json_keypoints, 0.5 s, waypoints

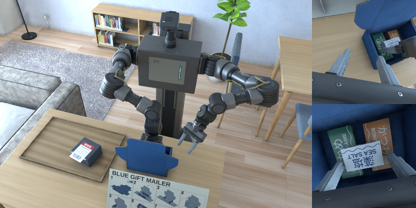R 538 1 52, 21 0 -98, 1 -100 0, 94. L 531 176 157, 50 -40 -77, -52 -85 10, 57. Base. Camera 1356 199 1227, -71 -15 -69, -22 98 1
{"right": {"points": [512.9, 0.4, 169.4, 537.3, 57.7, 52.0, 538.4, -56.5, 52.0]}, "left": {"points": [471.0, 223.5, 249.3, 511.2, 143.2, 160.8, 551.5, 208.6, 153.4]}, "base": [0.0, 0.0, 0.000]}

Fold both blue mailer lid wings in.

{"right": {"points": [497.7, -25.1, 254.7, 535.3, 12.1, 138.7, 518.5, -72.5, 138.2]}, "left": {"points": [511.7, 136.3, 307.1, 562.6, 107.4, 197.4, 539.9, 168.0, 190.2]}}
